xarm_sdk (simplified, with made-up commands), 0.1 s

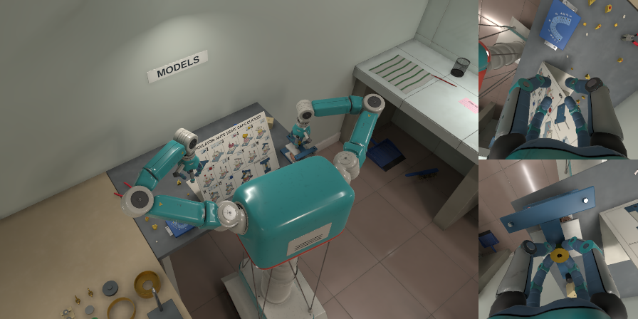R 355 -264 115, 0 -1 -100, 83 55 0, 20, tips 0 -14 122, 16 0 122, 0 19 122, -17 0 122. L 310 302 230, 0 0 -100, 12 99 0, 34, tips 0 23 123, 24 0 123, 0 -24 123, -23 0 124. Base. Camera -627 569 1474, 57 -30 -77, -45 -89 2
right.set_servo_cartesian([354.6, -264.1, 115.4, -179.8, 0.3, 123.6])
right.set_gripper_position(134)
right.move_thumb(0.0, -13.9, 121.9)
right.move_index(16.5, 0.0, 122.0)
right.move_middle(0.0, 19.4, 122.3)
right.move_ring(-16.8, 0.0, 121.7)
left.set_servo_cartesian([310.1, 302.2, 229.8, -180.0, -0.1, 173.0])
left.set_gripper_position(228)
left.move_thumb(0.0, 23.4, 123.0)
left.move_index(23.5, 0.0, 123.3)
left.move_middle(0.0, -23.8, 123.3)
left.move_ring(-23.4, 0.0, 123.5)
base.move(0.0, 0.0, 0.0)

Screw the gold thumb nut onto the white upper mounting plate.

right.set_servo_cartesian([355.0, -262.1, 110.2, -179.7, 0.3, 96.7])
right.set_gripper_position(35)
right.move_thumb(0.0, 9.6, 105.9)
right.move_index(-18.5, 2.0, 95.5)
right.move_middle(1.0, -17.6, 95.3)
right.move_ring(17.2, 2.0, 96.7)
left.set_servo_cartesian([310.9, 302.3, 229.7, -180.0, -0.1, 173.0])
left.set_gripper_position(227)
left.move_thumb(0.0, 22.5, 123.2)
left.move_index(23.2, 0.0, 122.8)
left.move_middle(0.0, -23.7, 123.3)
left.move_ring(-23.3, 0.0, 123.6)
